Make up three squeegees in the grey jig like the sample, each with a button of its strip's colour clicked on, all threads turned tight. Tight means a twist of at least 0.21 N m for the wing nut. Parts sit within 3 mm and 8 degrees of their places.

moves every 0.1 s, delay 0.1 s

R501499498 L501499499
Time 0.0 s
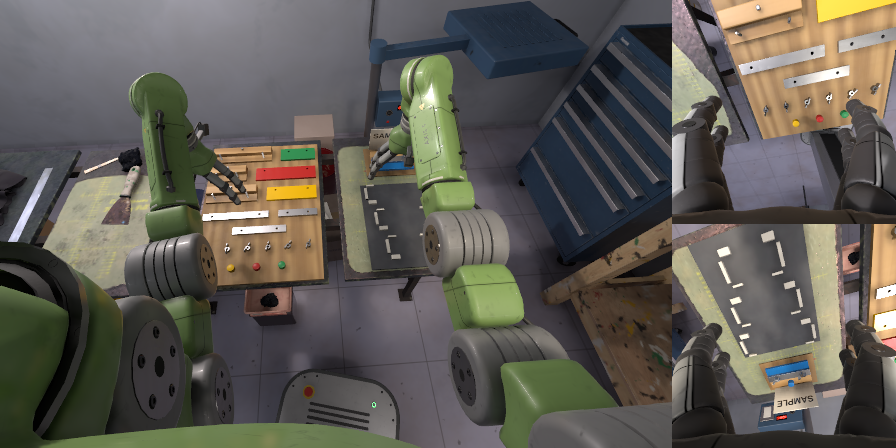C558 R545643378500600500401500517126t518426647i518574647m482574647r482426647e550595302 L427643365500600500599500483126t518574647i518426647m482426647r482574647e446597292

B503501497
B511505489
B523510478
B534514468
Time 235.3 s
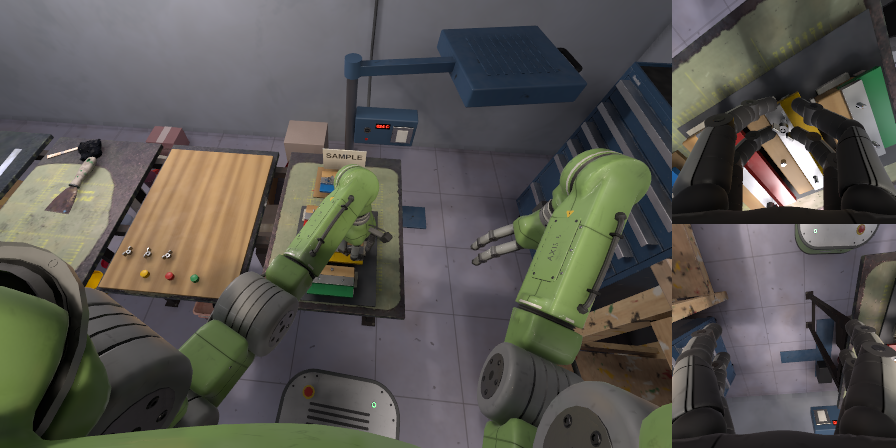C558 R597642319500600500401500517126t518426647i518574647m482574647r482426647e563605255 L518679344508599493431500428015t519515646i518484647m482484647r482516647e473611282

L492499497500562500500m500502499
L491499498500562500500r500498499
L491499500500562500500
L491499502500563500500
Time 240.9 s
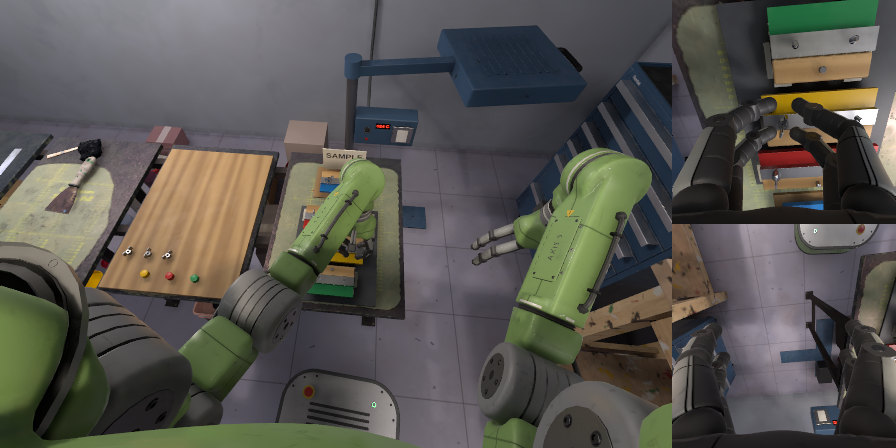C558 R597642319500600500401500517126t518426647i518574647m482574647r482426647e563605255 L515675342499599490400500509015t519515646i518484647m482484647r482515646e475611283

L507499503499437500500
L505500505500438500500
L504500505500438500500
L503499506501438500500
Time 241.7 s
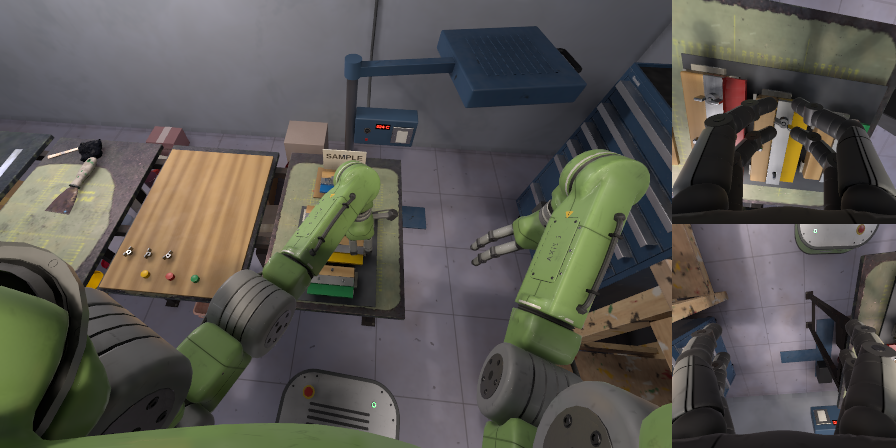C558 R597643319500600500401500517126t518426647i518574647m482574647r482426647e563605255 L520676347510599501514500401015t519515646i518484647m482484647r482516646e473606281

L499499501501485500500
hold
hold
L499508498
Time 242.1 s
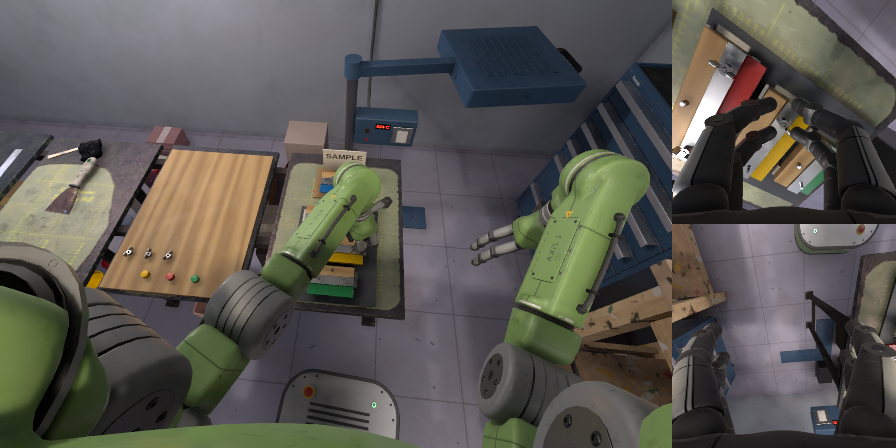C558 R597643319500600500401500517126t518426647i518574647m482574647r482426647e563605255 L519675349510599505546500411015t519515646i518484647m482484647r482516646e473606280

L499515498500504500500
L500512496500525500500
L501504493500548500500
L500500491500560500500e501507504
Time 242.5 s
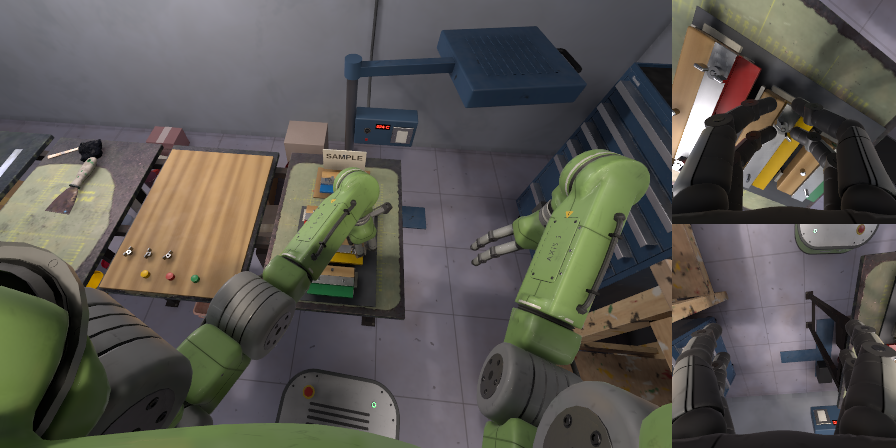C558 R597643319500600500401500517126t518426647i518574647m482574647r482426647e563605255 L519680348510599503533500406015t519515646i518484647m482484647r482516646e473607281

L498500491500562500500e502507504
Re500500501 L496500491500563500500m500501500e502507505
L494499492500563500500e503505505
L493499494500563500500e503504505
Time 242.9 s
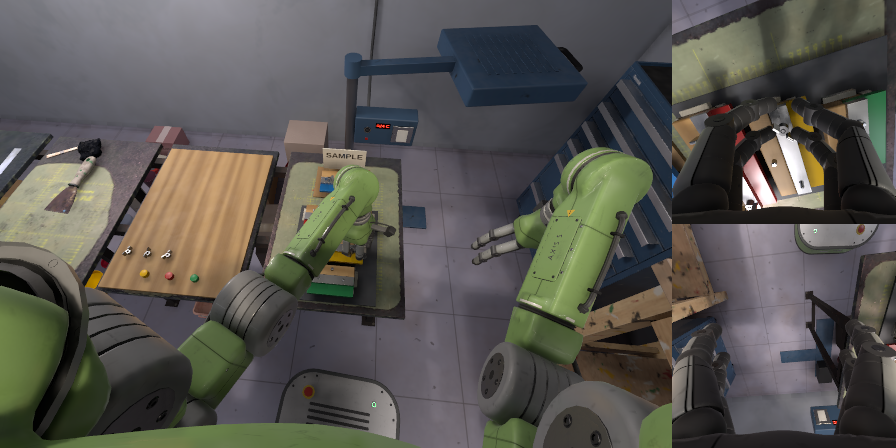C558 R597642319500600500401500517126t518426647i518574647m482574647r482426647e563605255 L519679345509599495449500414015t519515646i518484647m482484647r482516646e473609282

Re500500501 L492499495500562500500r500499500e503506505
L492499497500562500500
L491500498500562500500m500502499r500498500
L491500500500563500500
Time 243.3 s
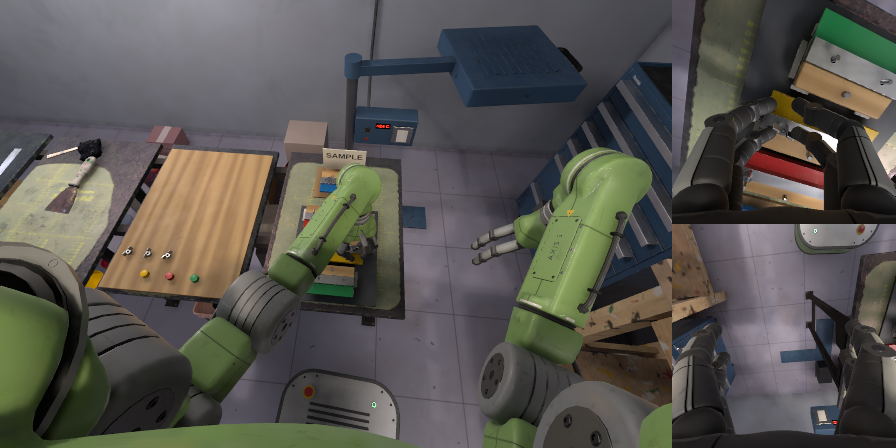C558 R597642319500600500401500517126t518426647i518574647m482574647r482426647e563605255 L516679342502599490401500486015t519515646i518484647m482484647r482517647e474612283

L492499502500563500500
L493499504500563501500
L494499505500562501500
L495499506500562500500
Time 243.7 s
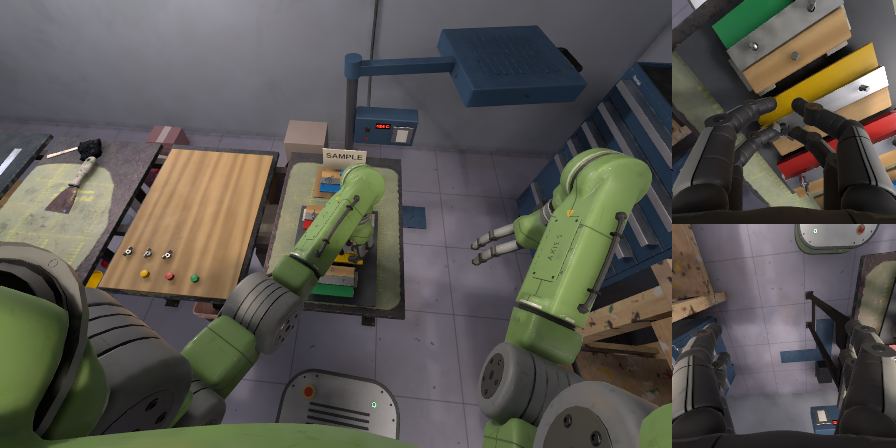C558 R597642319500600500401500517126t518426647i518574647m482574647r482426647e563605255 L512679344493599492428500569015t519515646i518484647m482484646r482517647e475615283

L497499506500555500500r500497499
L499498501500513500500
L501495495500468500500
L502493492500443500500r500497499
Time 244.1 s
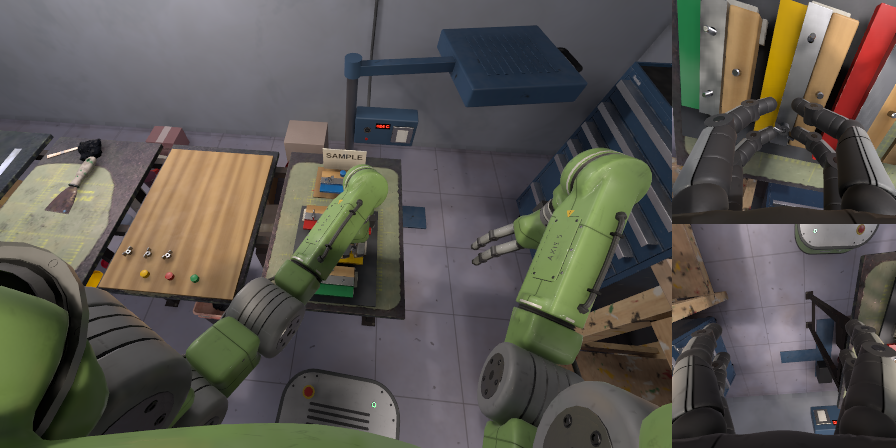C558 R597642319500600500401500517126t518426647i518574647m482574647r482426647e563605255 L511679346489599498482500598015t519515646i518484647m482485646r482516647e475618283

L504493492500438500500m500500501r500499500
L506494493500437500500m500499500r500501500
L507494495500437500500m500499500e499490501
L507495497500437500500e498494500
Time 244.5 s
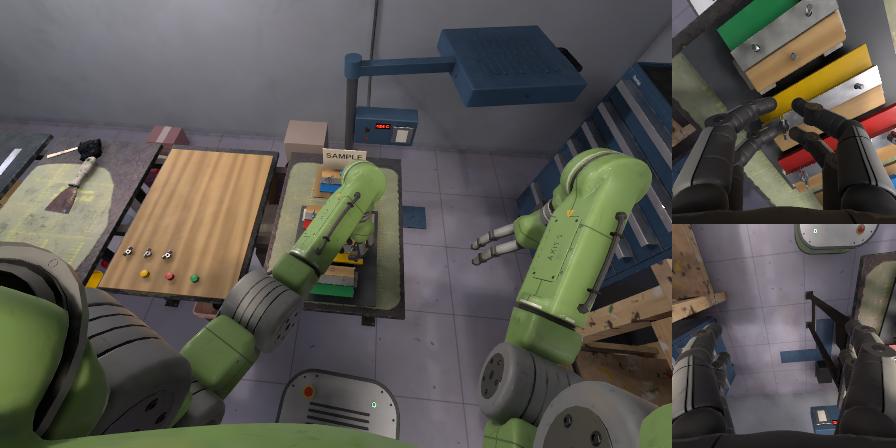C558 R597642319500600500401500517126t518426647i518574647m482574647r482426647e563605255 L513676343495599491414500552015t519515646i518484647m482485647r482514646e475612284

L507496499500437500500r500501500e498493499
L507498501500437500500
L507499503500437500500
L505500504500438500500
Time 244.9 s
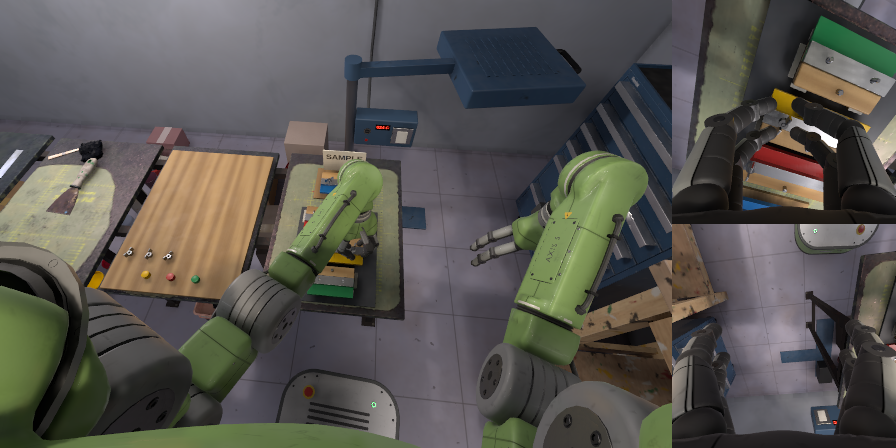C558 R597644319500600500401500517126t518426647i518574647m482574647r482426647e563606255 L517677343503599490407500464015t519515646i518484647m482484646r482515646e474611283

L505499505501438500500
L503499507501438500500
L502499507500437499500
L499499508500437499500
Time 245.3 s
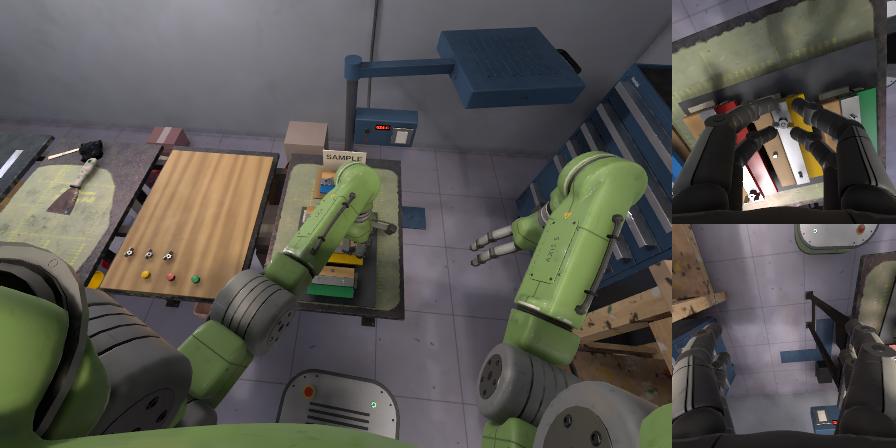C558 R597644319500600500401500517126t518426647i518574647m482574647r482426647e563606255 L519677345509600497469500405015t519515646i518484647m482484646r482515646e473608282

L498499507500442500500e499501496
L498499504501463500500
L499499501501485500500
hold
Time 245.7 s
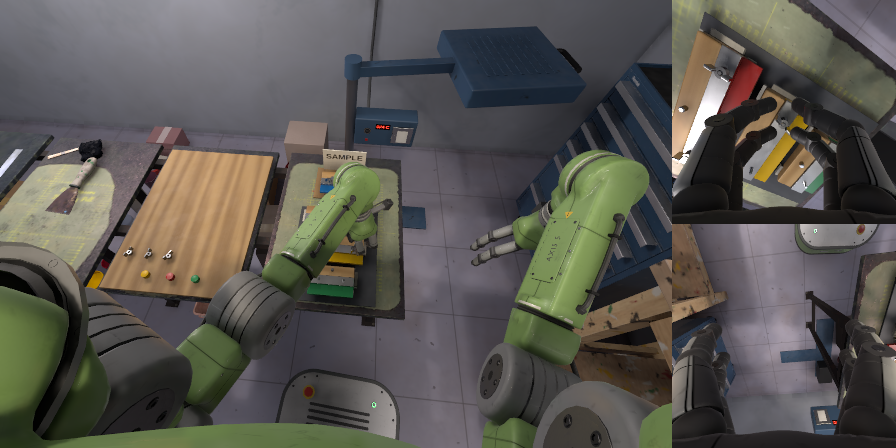C558 R597643319500600500401500517126t518426647i518574647m482574647r482426647e563606255 L519676349509599504543500410015t519515646i518484647m482484646r482515646e473607280

hold
L499508499t500503500i500498500m500498500r500502500
L499515498500504500500
L500512496500525500500
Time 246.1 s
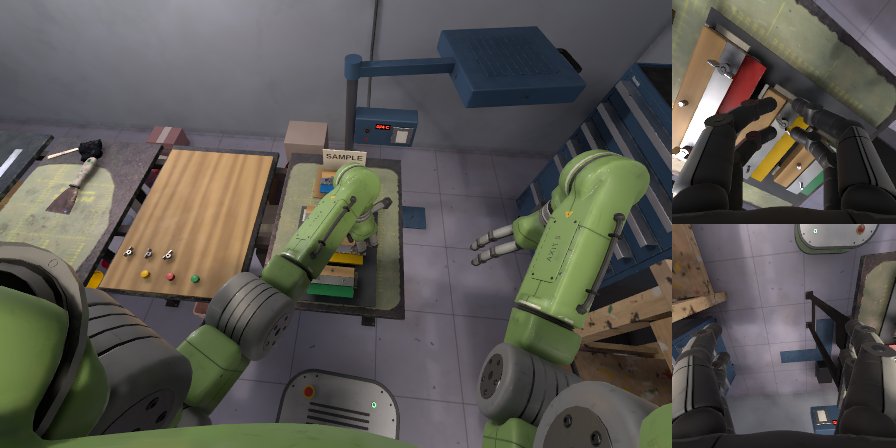C558 R597643319500600500401500517126t518426647i518574647m482574647r482426647e563606255 L519677349509599505546500411016t519516646i518484647m482484646r482516646e473607280

L501504493500548500500
L500500491500560500500
L498500490500562500500
L496499491500563500500
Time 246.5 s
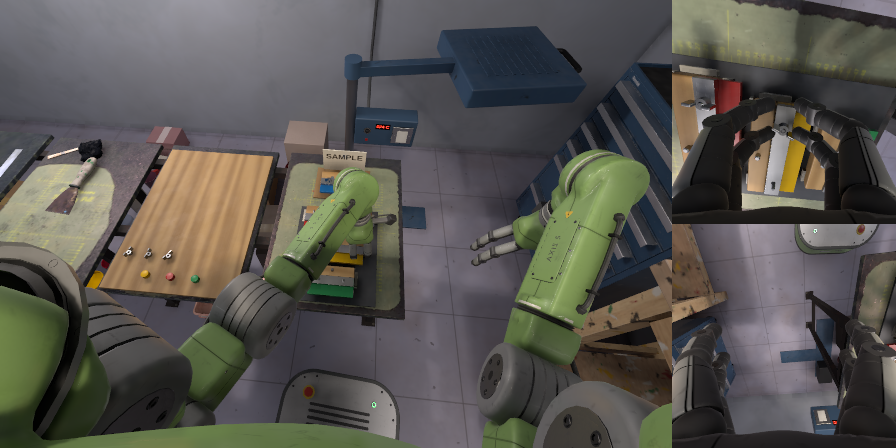C558 R597643319500600500401500517126t518426647i518574647m482574647r482426647e563606255 L520680346510599499491500400019t519518646i518483647m482482646r482518646e473610281

L495499493500563500500
L493499494500562500500m500501500
L493499495500562500500r500499500
L492499497499563500500
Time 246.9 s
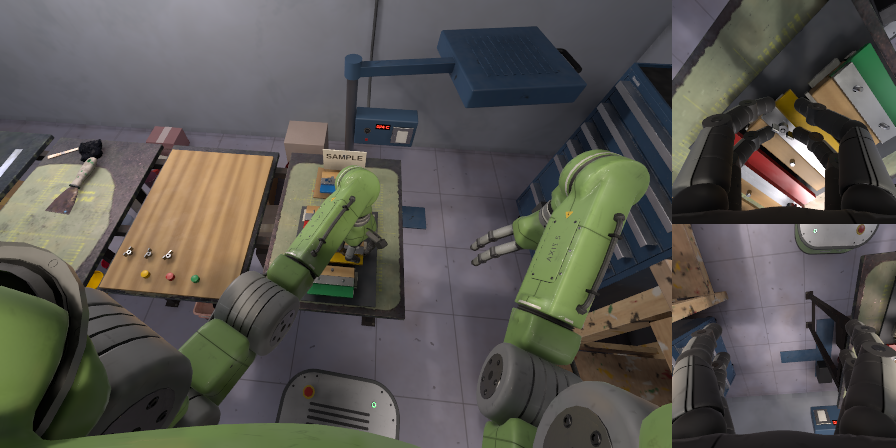C558 R597643319500600500401500517126t518426647i518574647m482574647r482426647e563605255 L518680343506600492417500444019t519518646i518483647m482482647r482518647e474611282

L491500498499563500500
L491500500500562500500m500501500e503510502
Re501500501 L492499502500563500500r500498500e502513500
L493499503500563500500
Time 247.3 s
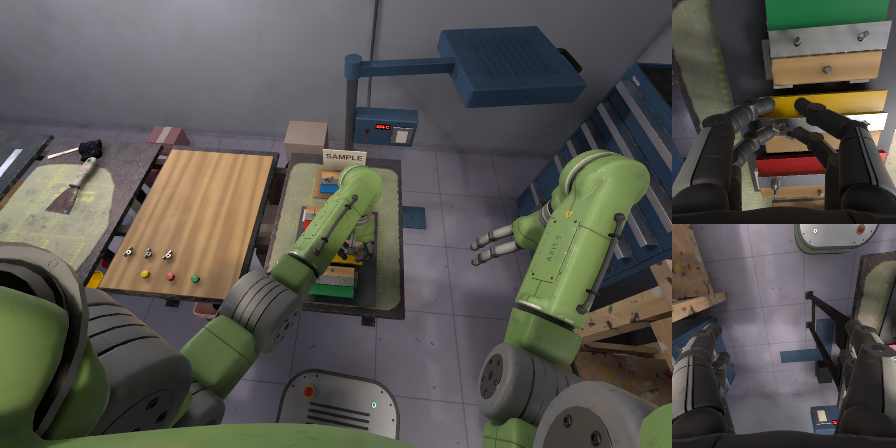C558 R597642319500600500401500517126t518426647i518574647m482574647r482426647e563605255 L514680343497599490405500530019t519518646i518483647m482482647r482519647e475614283

L494499505500563500500
L495500506500563500500m500502500r500497499
L497499506500554500500r500496499
L499497501501515500500
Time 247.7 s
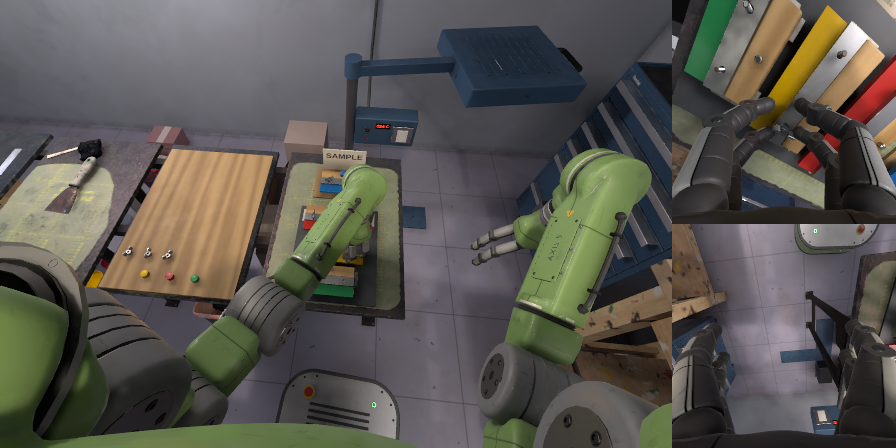C558 R597642319500600500401500517126t518426647i518574647m482574647r482426647e563605255 L511680345490599496465500594019t519518646i518483647m482482647r482519647e475618283

L500495495501472500500
L502494492500448500500m500501499r500497498
L503493492500442500500m500499500r500499499
L505493494500442500500m500499500r500501500
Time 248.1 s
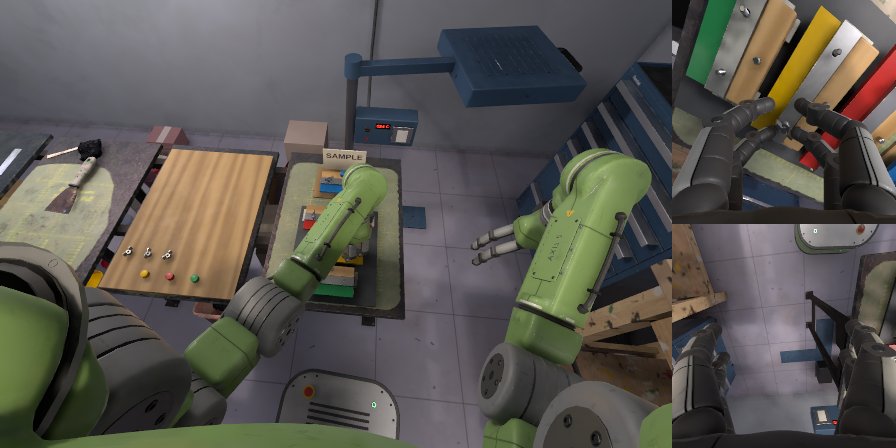C558 R597642319500600500401500517126t518426647i518574647m482574647r482426647e563605255 L512678344491599495449500586019t519518646i518483647m482484647r482516646e475617283

L506494495500442500500r500502501
L507495497500443500500
L507496498500443500500
L507497500500442499500r500501500
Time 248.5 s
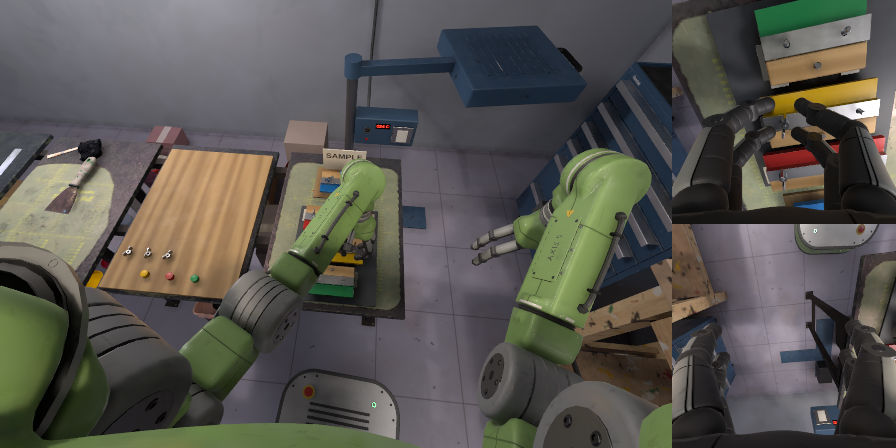C558 R597642319500600500401500517126t518426647i518574647m482574647r482426647e563605255 L515676342497599490402499521019t519518646i518483647m482483647r482517646e475611283

L506499501500443499500
L505500503500442500500e497497498
L505500504500443500500e498499498
L504499505500443500500
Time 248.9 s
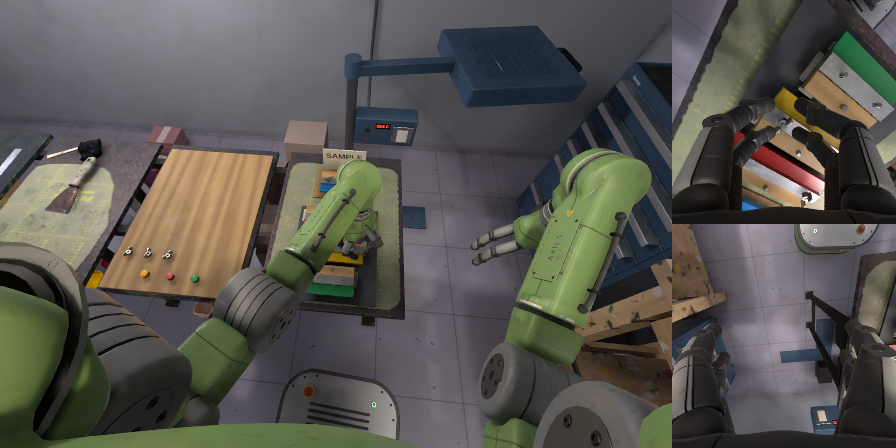C558 R597642319500600500401500517126t518426647i518574647m482574647r482426647e563605255 L518675343506599491419500442019t519518646i518483647m482483647r482517647e474609283

L503499506500443500500
L502501506500443500500
L500504506501443500500
L498506507501442500500
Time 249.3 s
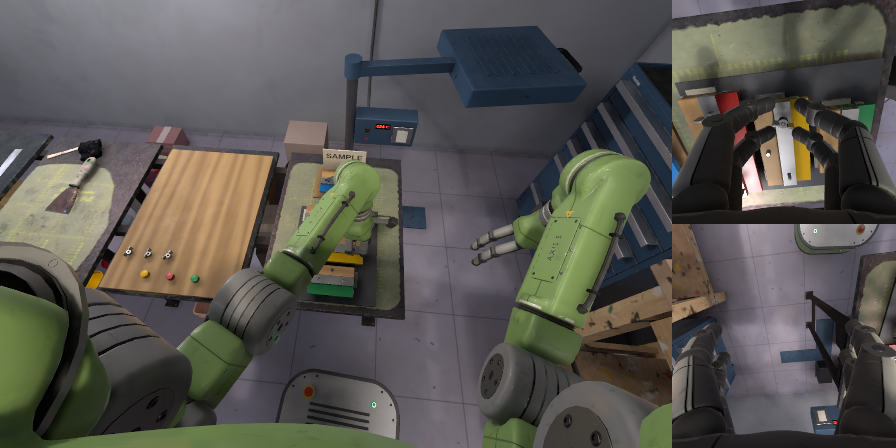C558 R597642319500600500401500517126t518426647i518574647m482574647r482426647e563605255 L520676346510599498487499401019t519518646i518483647m482483647r482517647e473607282

L496508506501442500500
L496508506501443500500
L495508505501447499500
L496504503501466499500
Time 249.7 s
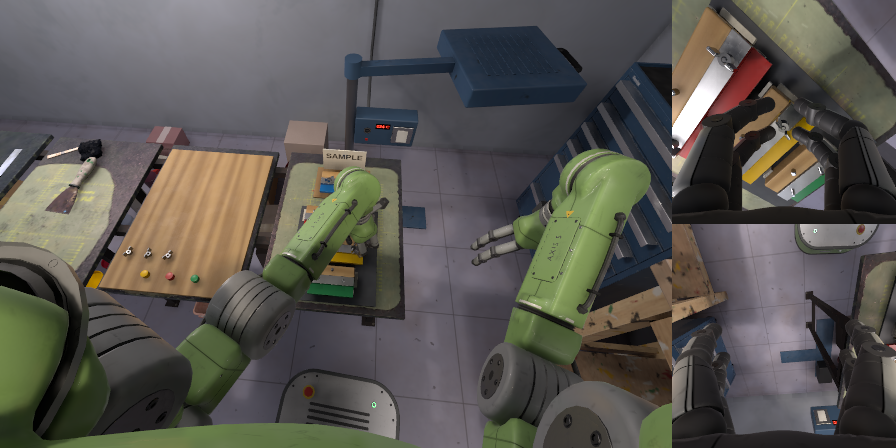C558 R597642319500600500401500517126t518426647i518574647m482574647r482426647e563605255 L519679349507600506564500423019t519518646i518483647m482483647r482517647e473606281

L498501500500486500500
hold
hold
Lt500499501i500503500m500503500r500497500
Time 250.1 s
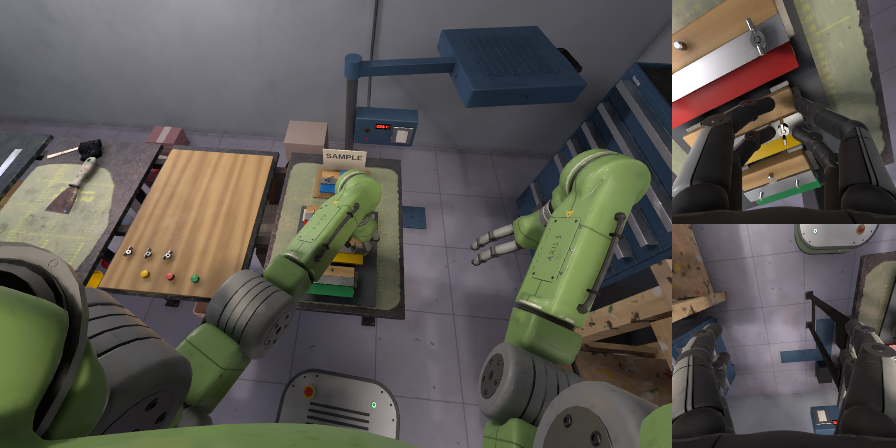C558 R597642319500600500401500517126t518426647i518574647m482574647r482426647e563605255 L518680350505599508585500447019t519518646i518483647m482483647r482517647e473606281

Lt500496501i500505500m500505500r500495500
Lt500496500i500505500m500505500
Lt500494500i500505500m500505500r500495500
Lt500494500i500505500m500500499r500495500
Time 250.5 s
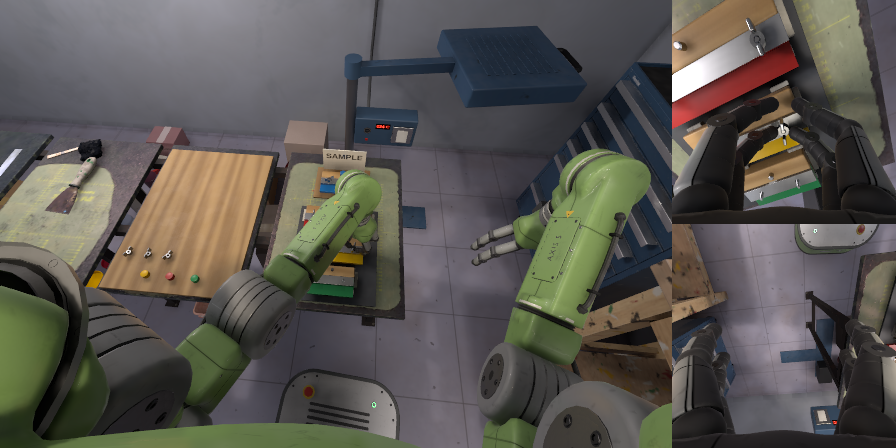C558 R597642319500600500401500517126t518426647i518574647m482574647r482426647e563605255 L518680350505599509584500446011t519514647i518487647m482486647r482513647e473606281

Lt500495500i500505500m500500499r500499500
Lt500495500i500505500
Lr500498499
Lt500494497i500509495m500511496r500488495
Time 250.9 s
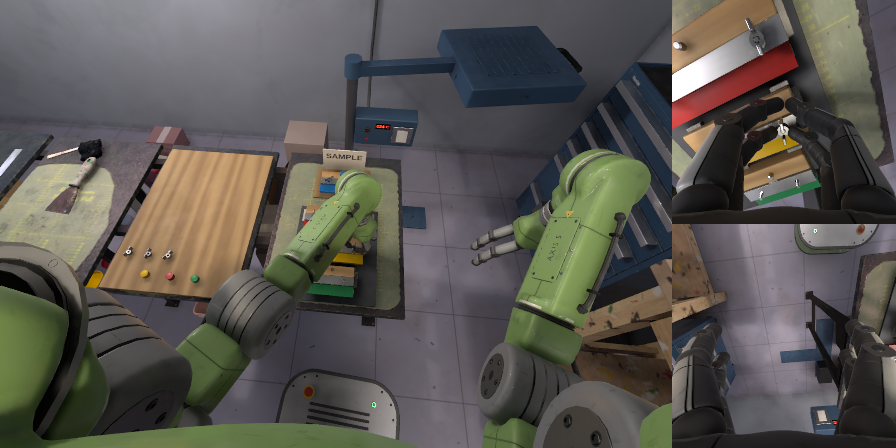C558 R597642319500600500401500517126t518426647i518574647m482574647r482426647e563605255 L518680350505599509584500446000t519507647i518493647m482485647r482513647e473606281

Lt500486491i500522487m500524488r500475487
L499499499500504500500t500483490i500525485m500527486r500472485
L501500497500523500500t500491495i500514492m500516493r500483492
L503501495500544500500t500499499i500503498m500504499r500495498
